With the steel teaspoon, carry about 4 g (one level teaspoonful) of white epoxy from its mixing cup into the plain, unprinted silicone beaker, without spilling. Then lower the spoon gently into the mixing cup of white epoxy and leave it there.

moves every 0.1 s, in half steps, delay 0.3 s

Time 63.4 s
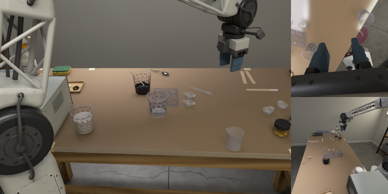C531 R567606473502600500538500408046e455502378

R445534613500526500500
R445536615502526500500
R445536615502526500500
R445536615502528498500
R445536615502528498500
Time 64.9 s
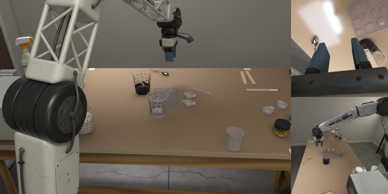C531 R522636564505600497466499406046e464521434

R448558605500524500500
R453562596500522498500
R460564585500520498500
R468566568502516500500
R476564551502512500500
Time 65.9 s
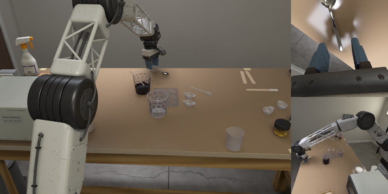C531 R502667604505600495438500422046e462547471

hold
hold
R502502496500498500460
R503502494500498500460
R503502494500498500460
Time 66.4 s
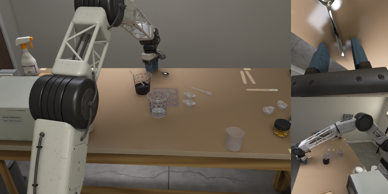C531 R502671605505600496438500422045e463549473

hold
hold
R502502500500500500467
hold
hold
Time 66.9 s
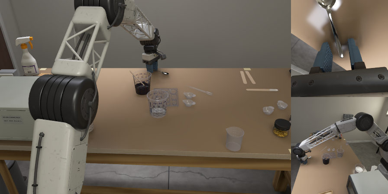C531 R502671604505600496439500421019e463548472

hold
R500500500
R500488500
R500470498
R498440496
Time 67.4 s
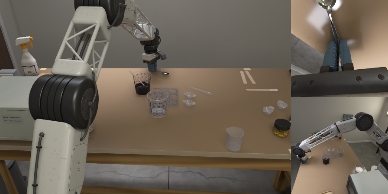C531 R502671604505600496439500421009e463548472

R493420491500496500500
R479404476502490504500
R465398458505482507500
R450408437507476511500
R440428420508470513500
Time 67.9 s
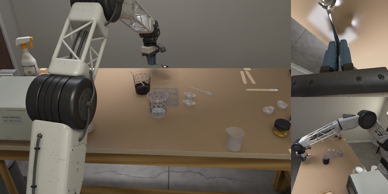C531 R500655601504600497441500419009e461541465

R437442409506466515500
R434452405506464517500
R434462399504464520500
R435466397504462520500
R439468394502462520500
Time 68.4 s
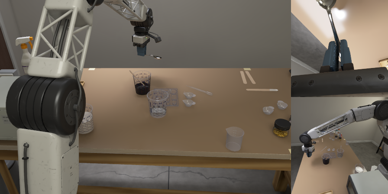C531 R485636580492600503466501406009e453522440

R439472392500462520500
R441474390500460520500
R444474388499460522500
R446476386497460523500
R448478385494458521500
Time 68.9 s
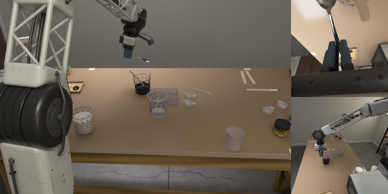C531 R469627552474597500500500400009e447511415

R450476385494458521500e482472432
R450476385492458521500
R452478383488456522500
R454480383486454522500
R454482385486454522500
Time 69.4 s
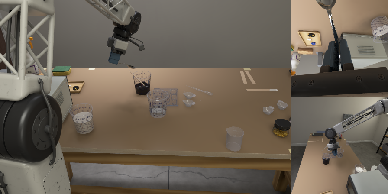C531 R456621522459590485536501407009e441504395

R455482389484454520500
R457484392482454518500
R459486394482454516500
R458490398482456514500
R456492402479456513500
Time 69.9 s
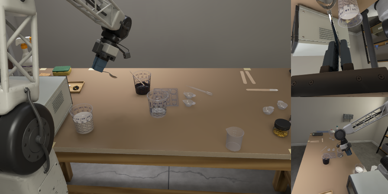C531 R444616492456578456571500429009e436501380

R455496407479458511500
R456500415481460508500
R459504428485468508500
R463508442487476506500
R473510459490484503500
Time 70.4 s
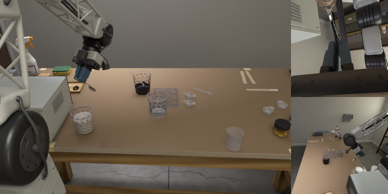C531 R432614466470565430592500461009e433500368

R483508474494490501500
R490506487
hold
hold
hold
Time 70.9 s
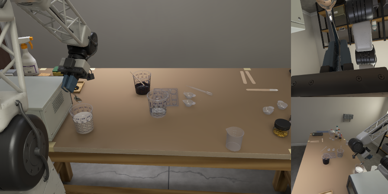C531 R426616456479559422597500474009e432500365

hold
Re500508496
hold
Re499514490
hold
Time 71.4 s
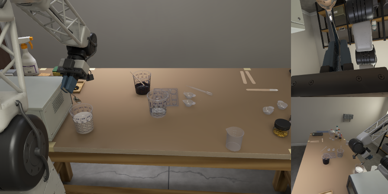C531 R426616456479559422596500474009e432501365

Re499518488
hold
Re499518488
R500502500e499520490
R500522500e500516502
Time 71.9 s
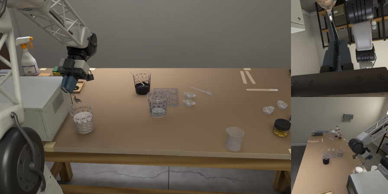C531 R426616456479559422596500474009e432504362

R500548500
R500564500
R500566500498500500500
R500552502
R500538504498500500500
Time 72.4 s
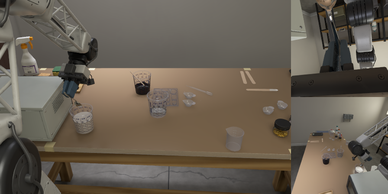C531 R426625456479559422596500474009e432508366

R502528504498500500500
R502524504496500502500
R501522506496500502500
R501522508496500500500e501516522
R503520508e502520514
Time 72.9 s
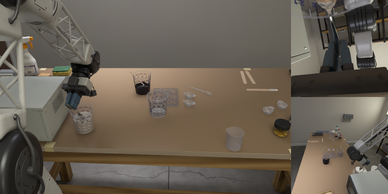C531 R426635457478556420597500474009e433510374

R503520508e501518510
R503520508506500499500e500512500
R503518508516500496500
R501516506527500493500
R500512500535500490500
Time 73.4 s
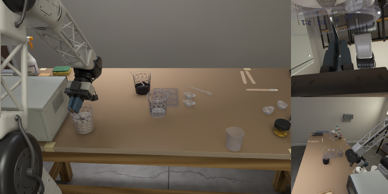C531 R427641459478556420597500474009e433513378

R497506492537500490500
R496500484539500489500
R496498480539500489500
R496500482539500489500
R496504484539500489500
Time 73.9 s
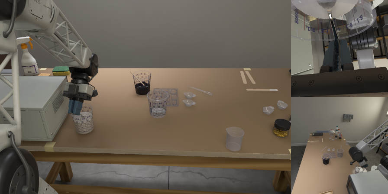C531 R427643458484578440597500474009e432513361

R496506486539500489500
R497506488539500489500
R497504490537500490500
R497504492537500490500
R497502494539500489500
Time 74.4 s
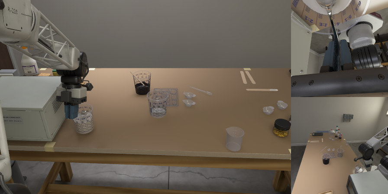C531 R426644454492596471597500474009e433515335

R499500494533500492500
R500498496525500493500
R499494494519500494500
R497486494516500496500
R497486494512500497500
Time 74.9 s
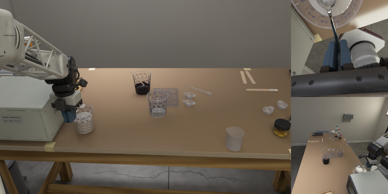C531 R425645452500600501597500474009e435520314

R499488494
R500492496
hold
hold
hold
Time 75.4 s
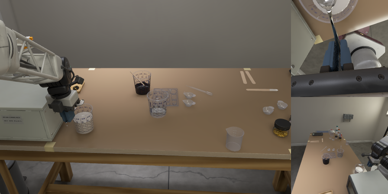C531 R425642451503599510597500474009e437523306

hold
hold
hold
R502500500
R508498497
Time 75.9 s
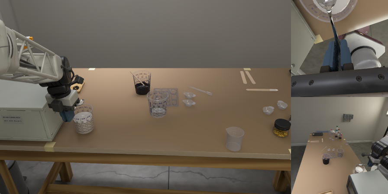C531 R425642451503599510597500474009e437523306

R517498494500498500500
R533496492
R549496488500496500500
R564494482500496500500
R578496479500496500500e445514476
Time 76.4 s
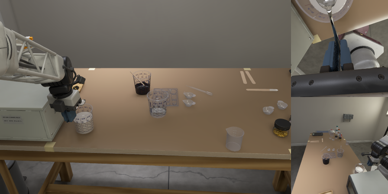C531 R429641450503599510597500475009e435523304

R582496478500494498500
R582498478500494498500
R582498478500494498500
R582498478500494498500
R582500478500494498500
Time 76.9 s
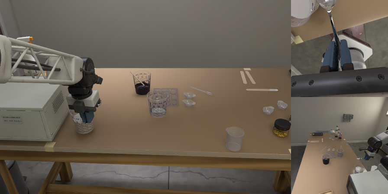C531 R448640445502599510598500480009e421525300

R584500480500494498500
R584500480500494500500
R586500478500494500500
R588500478500494498500
R588500478500494498500
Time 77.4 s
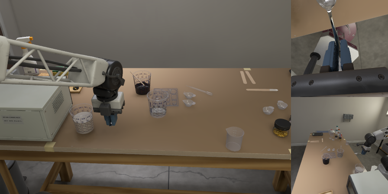C531 R470640440501599511599501485009e406524307

R592502477500494498500
R596502477500494498500e494492567
R600502476498494498500e506492572
R604502474498494498500
R608504473500494498500
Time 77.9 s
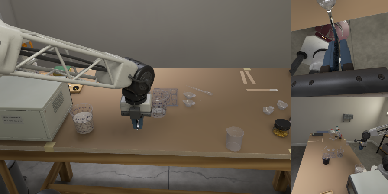C531 R494640433500599511600501491009e400521323

R608504475500492498500
R608504475500492498500
R608504475500492500500
R608506473500494500500
R608508473500494498500
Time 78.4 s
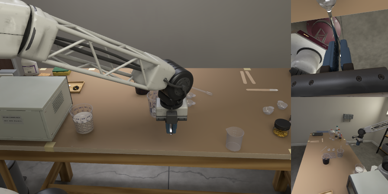C531 R522640427500599511600500498009e408518342

R608510475500494498500
R608510475498492498500
R606512475498492500500
R602512476500494500500
R592514479500496498500
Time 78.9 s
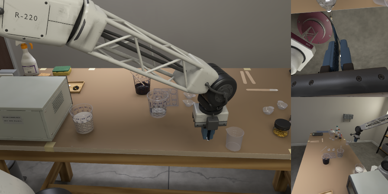C531 R550642420499599511600500504009e427515357

R580514482500496498500
R563514487e552512516
R545512489
R527504493490500499500
R512498497478500499500
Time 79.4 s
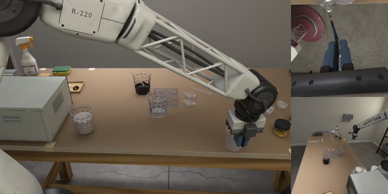C531 R572646414499599510600500508009e446517364

R502488500463498496500
R498478502455498495500
R499474506449500496500
R501472508447502496500
R499472512447500496500
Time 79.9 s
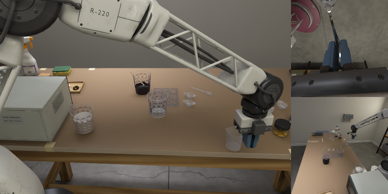C531 R576644413501599487600500509009e450517367

R498472516449500496500
R499472522449500496500
R499472526449500496500
R497476527451500496500
R497484527453500495500
